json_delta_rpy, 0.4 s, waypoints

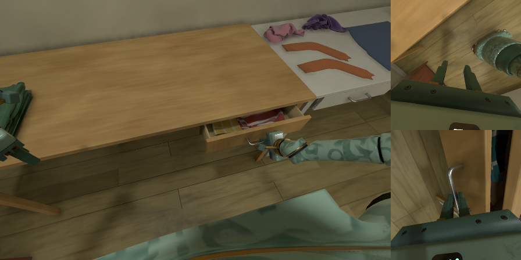R 418 -413 724, 64 0 -77, 77 1 64, 12. L 418 351 992, 0 1 -100, -71 -71 0, 39. Base. Head -15 56. Camera 123 -18 1394, 54 -14 -83, -26 -97 0

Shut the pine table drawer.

{"right": {"position": {"x": 37.4, "y": -1.8, "z": 0.5}, "rotation": {"roll": 0.1, "pitch": -0.6, "yaw": -0.4}, "grip": 0.00}, "left": {"position": {"x": 0.1, "y": -0.3, "z": -0.1}, "rotation": {"roll": -0.2, "pitch": -0.1, "yaw": -0.2}}, "base": {"forward": 0.3, "left": 0.2, "turn_left": 0.0}}
